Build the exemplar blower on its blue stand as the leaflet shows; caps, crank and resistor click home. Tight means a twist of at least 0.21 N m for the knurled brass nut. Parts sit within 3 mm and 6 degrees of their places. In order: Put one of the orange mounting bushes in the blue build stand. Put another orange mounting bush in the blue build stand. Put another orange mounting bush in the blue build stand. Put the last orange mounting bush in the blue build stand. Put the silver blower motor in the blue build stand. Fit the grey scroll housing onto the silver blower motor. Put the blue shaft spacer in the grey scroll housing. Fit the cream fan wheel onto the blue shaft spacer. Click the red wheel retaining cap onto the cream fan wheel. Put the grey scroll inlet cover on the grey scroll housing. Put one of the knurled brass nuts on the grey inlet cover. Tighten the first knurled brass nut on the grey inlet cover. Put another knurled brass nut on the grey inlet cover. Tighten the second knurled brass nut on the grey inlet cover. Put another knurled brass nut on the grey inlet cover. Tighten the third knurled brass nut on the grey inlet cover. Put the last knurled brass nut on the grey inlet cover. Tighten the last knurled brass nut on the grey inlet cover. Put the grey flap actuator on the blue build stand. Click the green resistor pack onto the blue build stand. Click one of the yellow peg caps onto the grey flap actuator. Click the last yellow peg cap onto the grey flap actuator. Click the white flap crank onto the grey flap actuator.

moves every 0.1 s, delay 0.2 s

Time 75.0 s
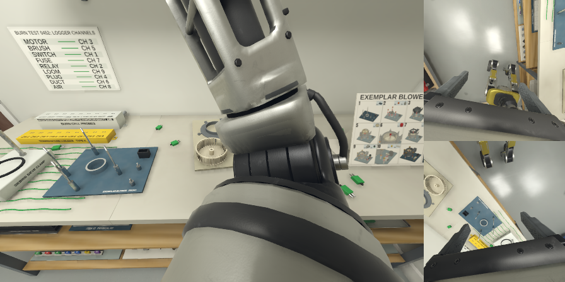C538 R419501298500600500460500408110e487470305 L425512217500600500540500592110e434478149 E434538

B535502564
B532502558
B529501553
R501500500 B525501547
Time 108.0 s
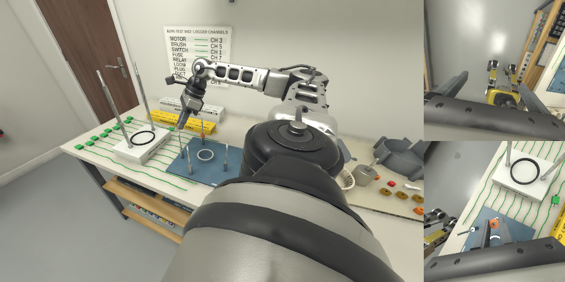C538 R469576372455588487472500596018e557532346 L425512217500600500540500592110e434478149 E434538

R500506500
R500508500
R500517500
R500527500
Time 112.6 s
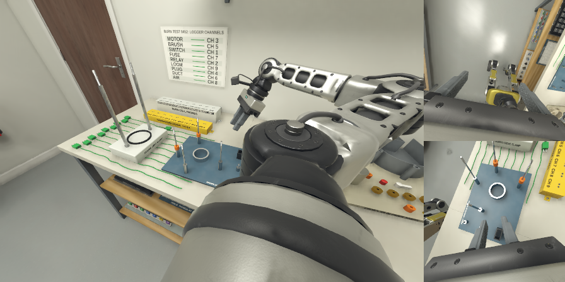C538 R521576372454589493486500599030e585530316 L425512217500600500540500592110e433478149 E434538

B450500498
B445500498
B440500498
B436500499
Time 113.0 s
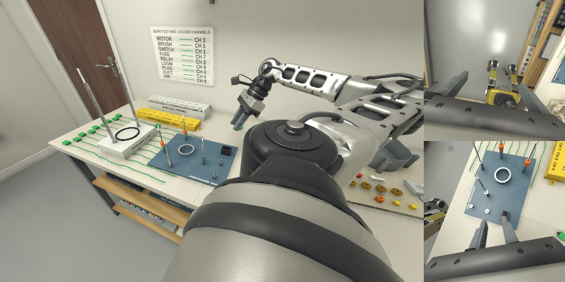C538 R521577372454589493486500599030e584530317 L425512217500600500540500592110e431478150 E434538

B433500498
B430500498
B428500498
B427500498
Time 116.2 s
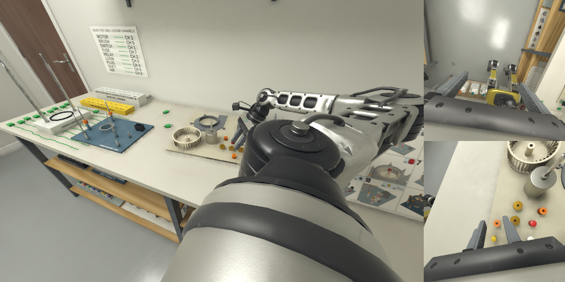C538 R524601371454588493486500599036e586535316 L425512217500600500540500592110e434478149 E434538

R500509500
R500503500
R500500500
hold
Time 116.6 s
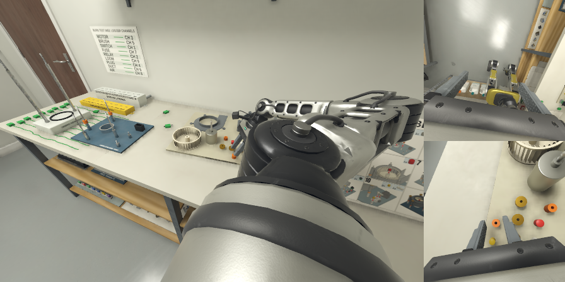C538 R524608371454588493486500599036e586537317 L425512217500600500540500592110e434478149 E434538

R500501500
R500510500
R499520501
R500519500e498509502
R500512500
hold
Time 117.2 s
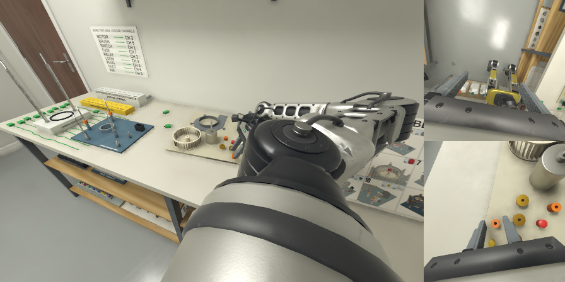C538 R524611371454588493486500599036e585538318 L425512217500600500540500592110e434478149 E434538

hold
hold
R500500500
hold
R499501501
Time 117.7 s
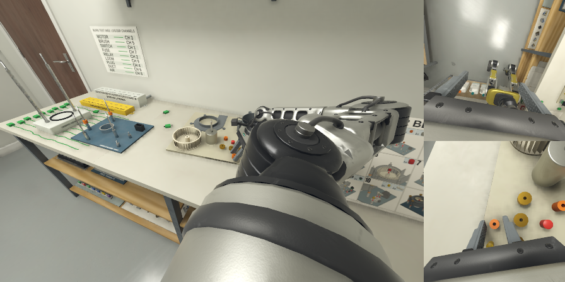C538 R524615371454588493486500599036e585540318 L425512217500600500540500592110e434478149 E434538

hold
R499500500
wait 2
R500500500500500500464
hold
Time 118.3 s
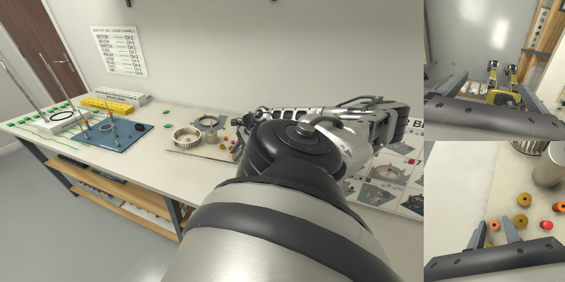C538 R524615371454588493486500599036e584540319 L425512217500600500540500592110e434478149 E434538

hold
hold
hold
hold
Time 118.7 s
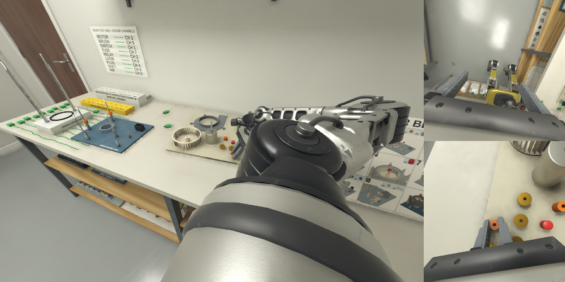C538 R524615371454588493486500599018e584540318 L425512217500600500540500592110e434478149 E434538

R500497500
R499483500
R496468500
R482461498500501500500
R467462497e495491509
R457465497e492494514
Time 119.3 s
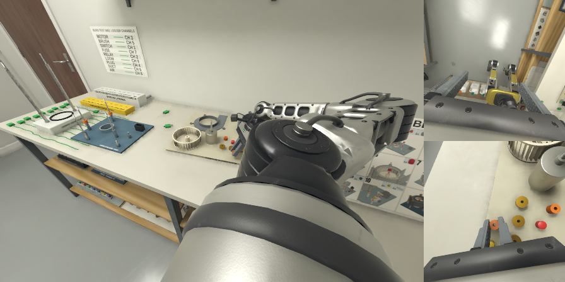C538 R523610372454588493486500599018e585537317 L425512217500600500540500592110e434478149 E434538

R454467498e488494520
R454468498500501501500e485494522
R454468497e483497523
R457469497500501500500
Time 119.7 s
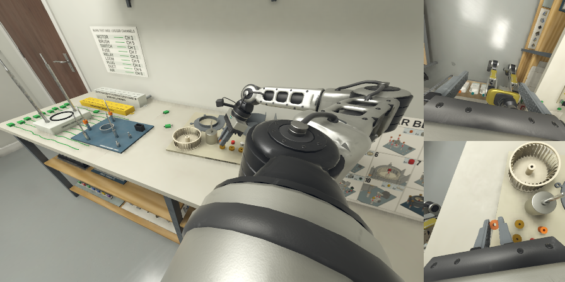C538 R507593371454589494487500599018e582533323 L425512217500600500540500592110e434478149 E434538

R460472498500501500500
R468478498
R478484498
R489491499
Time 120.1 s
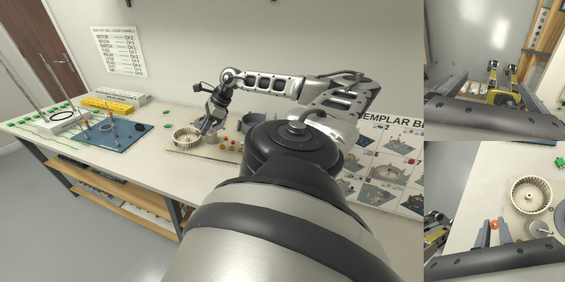C538 R490581369454589495488500599018e574531333 L425512217500600500540500592110e434478149 E434538

hold
hold
hold
hold
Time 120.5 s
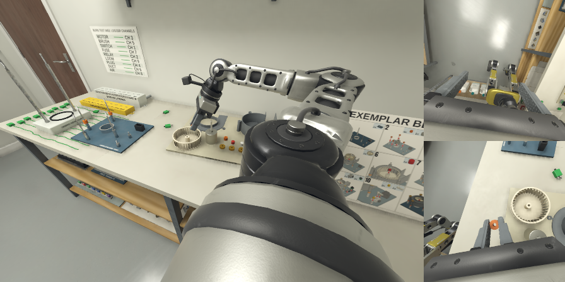C538 R482576369453588495488500599018e570531336 L425512217500600500540500592110e434478149 E434538

B501500500
B505500500
B513500500
B523500501
B532500501
B541500502
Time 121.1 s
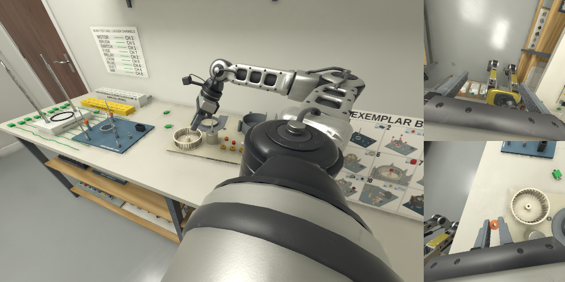C538 R482575369453588495488500599018e570531336 L425512217500600500540500592110e433478149 E434538

B549500502
B555500502
B561500502
B565500502
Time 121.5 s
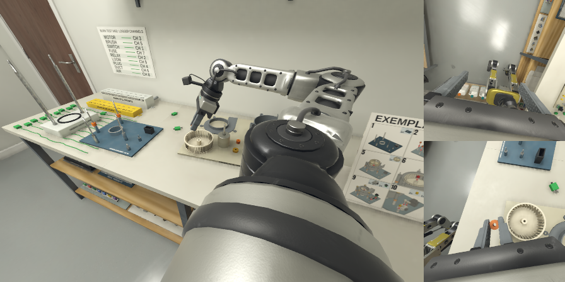C538 R482575369453588495488500599018e567531337 L425512217500600500540500592110e431478150 E434538

B568500502
B570500503
B571501503
B570501502
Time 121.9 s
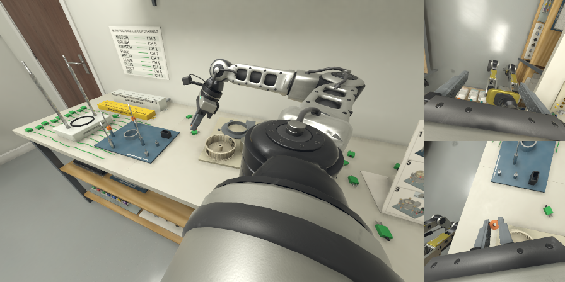C538 R482576369453588495488500599018e570531336 L425512217500600500540500592110e434478149 E434538

B568500502
B565500502
B560500502
B554500502
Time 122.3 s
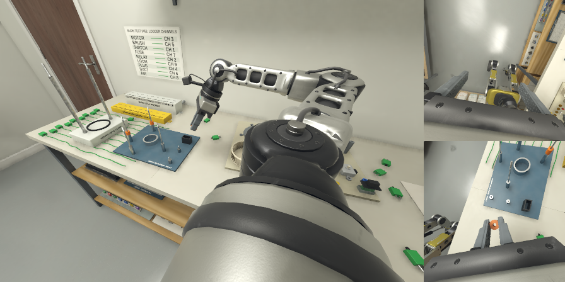C538 R482576369453588495488500599018e571531336 L425512217500600500540500592110e434478149 E434538

B547500502
B540500502
B532500501
B522500501
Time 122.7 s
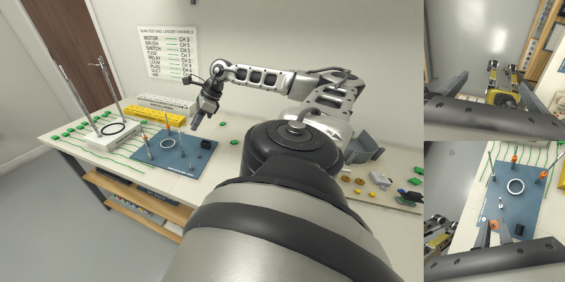C538 R482576369454588495488500599018e571531336 L425512217500600500540500592110e434478149 E434538

B512500500
hold
hold
hold
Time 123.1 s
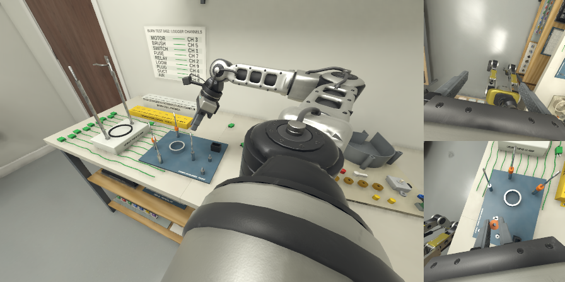C538 R483576369454588495488500599018e571531336 L425512217500600500540500592110e434478149 E434538

hold
hold
hold
hold
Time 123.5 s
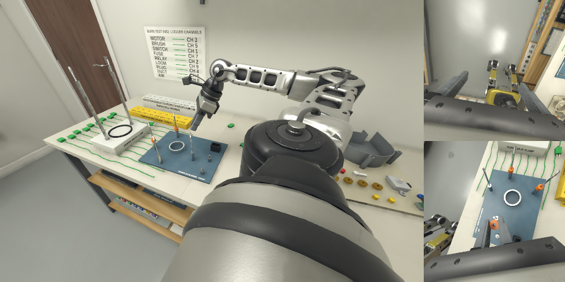C538 R482576369453588495488500599018e571531336 L425512217500600500540500592110e434478149 E434538

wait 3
R496502499
R492504498
R490505498
R491505499
R495505499
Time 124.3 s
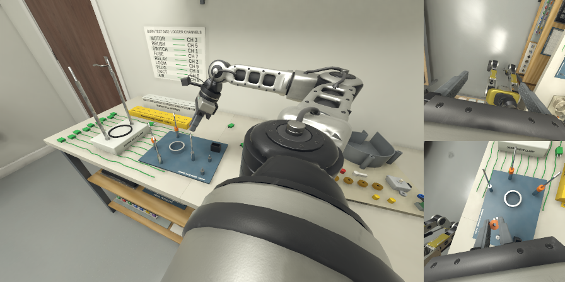C538 R481576368453588495488500599018e570531337 L425512217500600500540500592110e434478149 E434538

R498505500
R500506500
R500509500
R500518500
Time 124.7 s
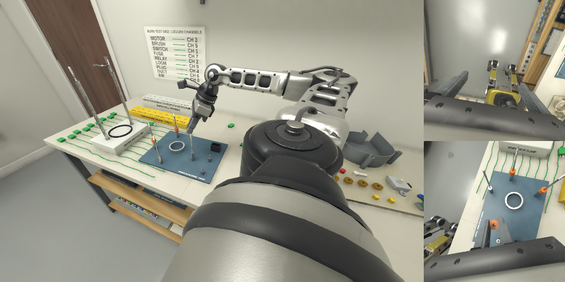C538 R478578368453588495488500599018e568531338 L425512217500600500540500592110e434478149 E434538

R500526500
R500531500
R500532500
R500532500
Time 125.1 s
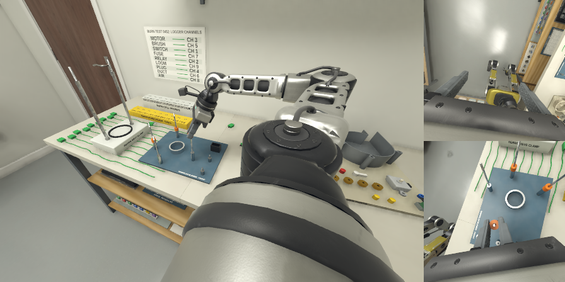C538 R478586368453588495488500599018e568531338 L425512217500600500540500592110e434478149 E434538

R500530500
R500525500
R500519500e496504504
R500510500
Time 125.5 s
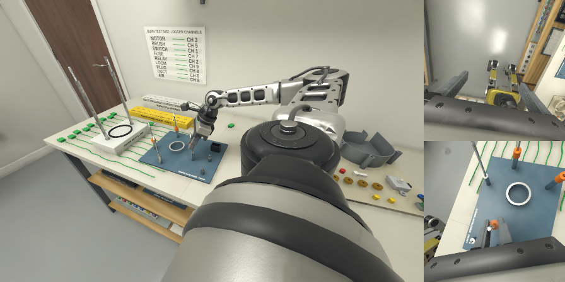C538 R478599368453588495488500599018e566530340 L425512217500600500540500592110e434478149 E434538

R500503500
hold
hold
hold
hold
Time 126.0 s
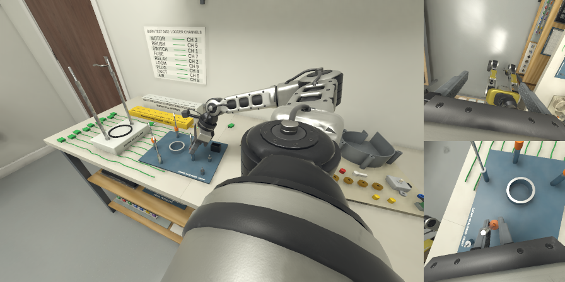C538 R478604368453588495488500599018e565531341 L425512217500600500540500592110e434478149 E434538

hold
R501500500
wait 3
R500500500500500500513
hold
hold
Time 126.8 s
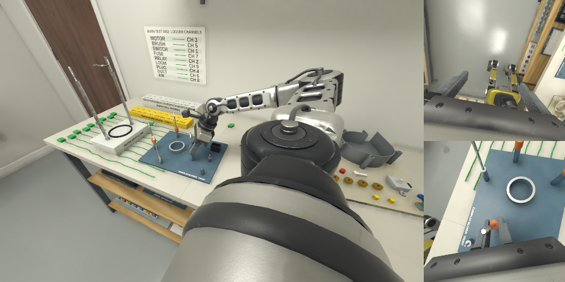C538 R479604368453588495488500599018e565531341 L425512217500600500540500592110e434478149 E434538

hold
R500495500
R500485500
R500470500
R500455500
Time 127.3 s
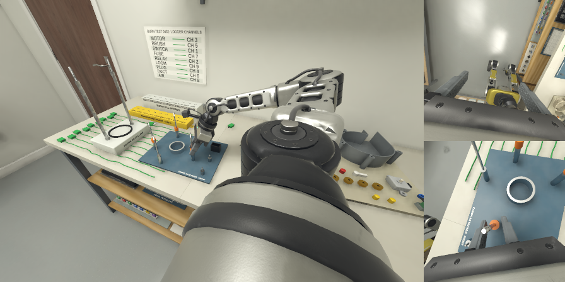C538 R479604368453588495488500599031e565531340 L425512217500600500540500592110e434478149 E434538

R505450504500501500500
R514452510e510503492
R525464518500502500500
R535480527500504500500
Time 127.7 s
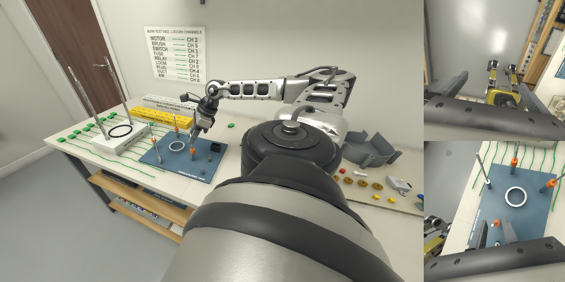C538 R479587369453588495489500599031e568530338 L425512217500600500540500592110e434478149 E434538

R542493532499505500500
R544498533499505500500
R544500533500505500500e507504494
R544501533501504500500
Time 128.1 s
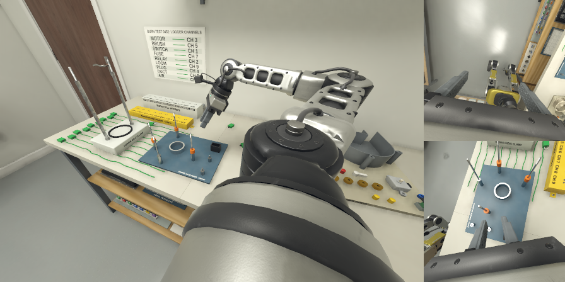C538 R493577379453588497494500600031e573531333 L425512217500600500540500592110e434478149 E434538

R543501532500504500500
R541500530500505499500
R534500525500504499500
R526500519501503500500
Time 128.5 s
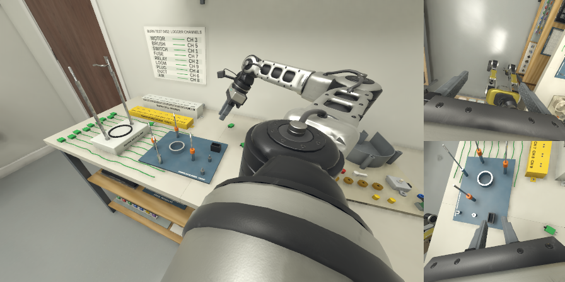C538 R512577393453588500500500600031e575532331 L425512217500600500540500592110e434478149 E434538

R516501512
hold
R501500501
hold
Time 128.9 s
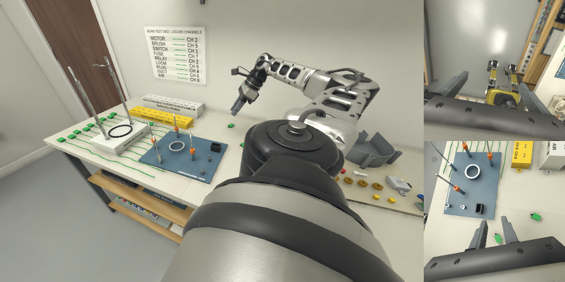C538 R524577401453588502505500600031e574531332 L425512217500600500540500592110e434478149 E434538

hold
B497500500
B491500500
B481500500
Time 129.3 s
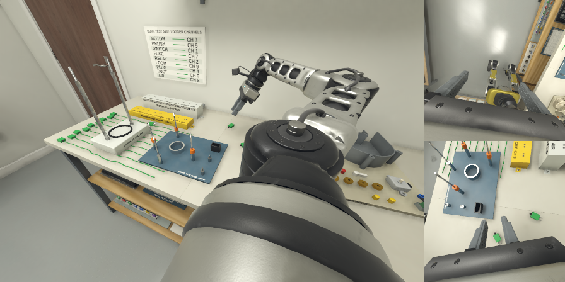C538 R524577401453588503505500600031e574531332 L425512217500600500540500592110e434478149 E434538

B471500499
B462500499
B454500499
B447500500
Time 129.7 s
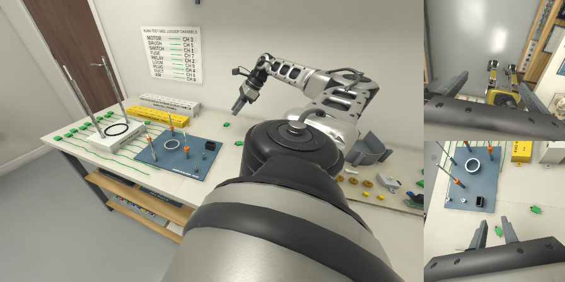C538 R524577401453588503505500600031e575531332 L425512217500600500540500592110e434478149 E434538

B441500499
B436500499
B432500499
B430500499
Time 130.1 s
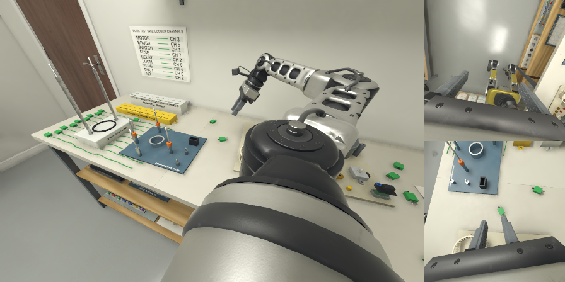C538 R524577401453588503505500600031e571531334 L425512217500600500540500592110e431478150 E434538

B430500499
B431500499
B433500499
B437500499
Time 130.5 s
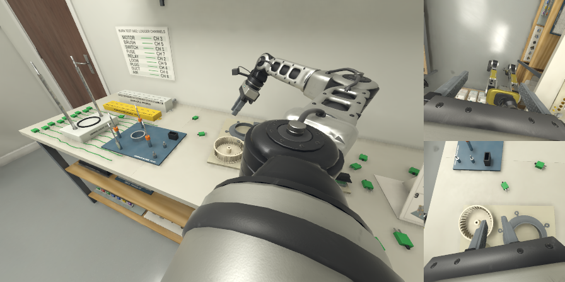C538 R524577401453588503505500600031e571531334 L425512217500600500540500592110e430478150 E434538

B442500499
B448500499
B456500500
B464500500
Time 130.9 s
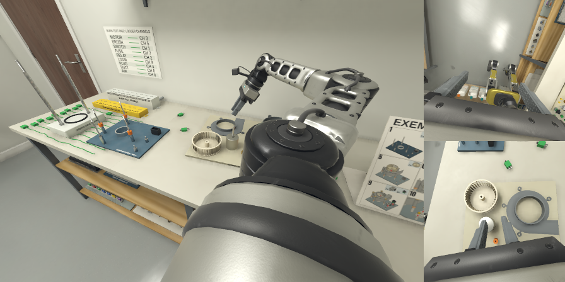C538 R524577401453588503505500600031e572531333 L425512217500600500540500592110e431478150 E434538

B473500500
B483500499
B493500500
hold
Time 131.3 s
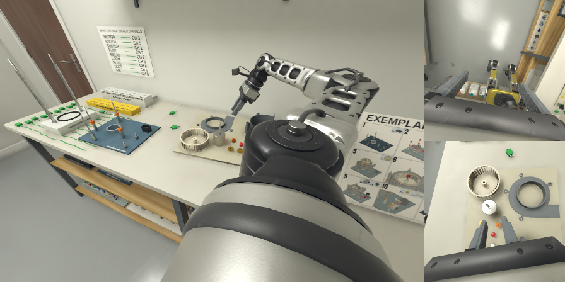C538 R524577401453588503505500600031e573531333 L425512217500600500540500592110e433478149 E434538

hold
hold
hold
hold
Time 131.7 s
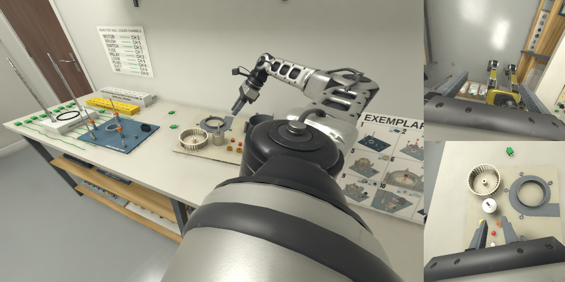C538 R524577401453588503505500600031e575531332 L425512217500600500540500592110e434478149 E434538

hold
R501519500500500500505
R502539499
R503548499
R504546499
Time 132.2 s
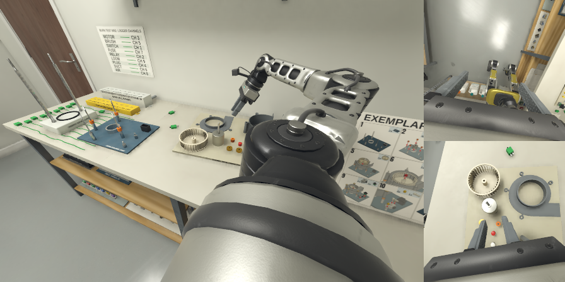C538 R524579401453588503505500600036e574532332 L425512217500600500540500592110e434478149 E434538

R503542499e497509502
R502536500e496509503
R501527500e496508504
R501519500
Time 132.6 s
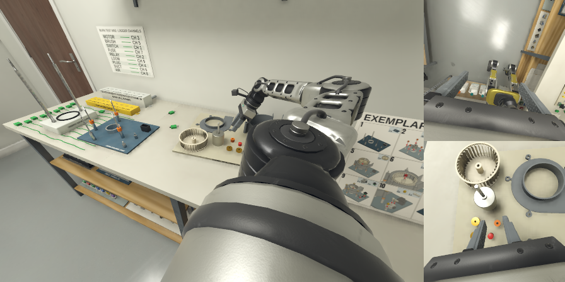C538 R525599401453588503505500600036e574535333 L425512217500600500540500592110e434478149 E434538

R501510500
hold
hold
hold
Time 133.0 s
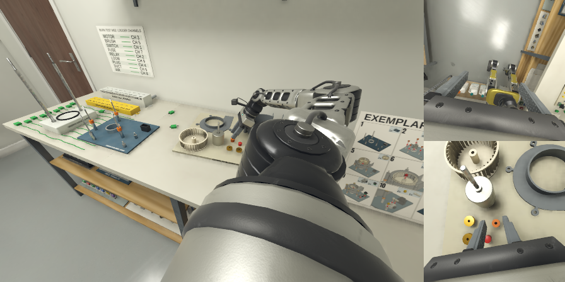C538 R526607401453588503505500600036e572537334 L425512217500600500540500592110e434478149 E434538

hold
hold
R499500500
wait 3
R500510500
